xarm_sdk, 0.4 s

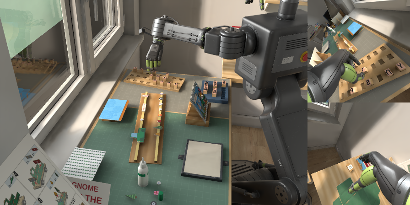R 448 -204 363, 0 0 -100, 100 0 0, 96, tips 15 -12 123, 21 106 124, 4 106 125, -13 107 122, -28 104 102. L 516 335 63, 1 1 -100, 74 -67 0, 15, tips 15 -25 124, 15 -68 126, 6 -43 74, -10 -40 66, -21 -39 60. Base. Camera -885 923 853, 77 -33 -55, -39 -92 1
right.set_servo_cartesian([447.9, -203.9, 363.5, -179.9, 0.0, 90.0])
right.set_gripper_position(850)
right.move_thumb(14.9, -12.0, 123.1)
right.move_index(21.1, 105.6, 124.2)
right.move_middle(3.9, 106.3, 125.3)
right.move_ring(-12.6, 106.7, 121.6)
right.move_little(-28.2, 104.4, 102.2)
left.set_servo_cartesian([516.4, 335.3, 62.9, 179.8, -0.8, 47.6])
left.set_gripper_position(137)
left.move_thumb(14.9, -25.3, 124.2)
left.move_index(14.8, -68.3, 125.8)
left.move_middle(6.4, -43.1, 73.9)
left.move_ring(-9.8, -40.2, 66.0)
left.move_little(-21.0, -38.7, 59.8)
base.move(0.0, 0.0, 0.0)

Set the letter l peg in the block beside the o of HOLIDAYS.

right.set_servo_cartesian([447.8, -203.9, 363.5, -179.9, -0.1, 90.0])
left.set_servo_cartesian([515.7, 335.9, 41.0, 179.8, -0.8, 47.6])
left.set_gripper_position(96)
left.move_thumb(14.8, -30.3, 124.2)
left.move_index(14.8, -61.3, 125.8)
left.move_middle(6.4, -43.3, 73.2)
left.move_ring(-9.9, -40.2, 65.6)
left.move_little(-20.7, -38.6, 59.9)
base.move(0.1, 0.0, 0.0)
